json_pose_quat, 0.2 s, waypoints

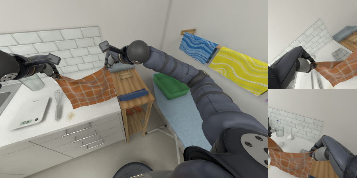R 557 -39 1238, 30 47 -83, 94 0 34, 0, tips 12 41 125, 17 50 125, 6 45 63, -10 43 56, -22 41 51. L 559 179 1238, 34 0 -94, -94 1 -34, 0, tips 15 -38 125, 17 -51 126, 6 -45 63, -10 -43 56, -22 -41 51. Base. Head -20 46. Camera 126 -28 1493, 66 -24 -72, -34 -94 0
{"right": {"position": [0.557, -0.039, 1.238], "rotation": [0.051, -0.647, -0.705, -0.287], "gripper": 0.000, "thumb": [0.012, 0.041, 0.125], "index": [0.017, 0.050, 0.125], "middle": [0.006, 0.045, 0.063], "ring": [-0.010, 0.043, 0.056], "little": [-0.022, 0.041, 0.051]}, "left": {"position": [0.559, 0.179, 1.238], "rotation": [0.122, -0.694, 0.699, -0.123], "gripper": 0.000, "thumb": [0.015, -0.038, 0.125], "index": [0.017, -0.051, 0.126], "middle": [0.006, -0.045, 0.063], "ring": [-0.010, -0.043, 0.056], "little": [-0.022, -0.041, 0.051]}, "base": [0.000, 0.000, 0.000], "head": [-0.350, 0.797]}

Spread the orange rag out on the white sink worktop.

{"right": {"thumb": [0.017, 0.066, 0.114], "index": [0.022, 0.026, 0.114], "ring": [-0.010, 0.042, 0.056], "little": [-0.021, 0.041, 0.051]}, "left": {"thumb": [0.018, -0.065, 0.114], "index": [0.022, -0.027, 0.114], "middle": [0.006, -0.044, 0.063], "little": [-0.021, -0.041, 0.051]}}
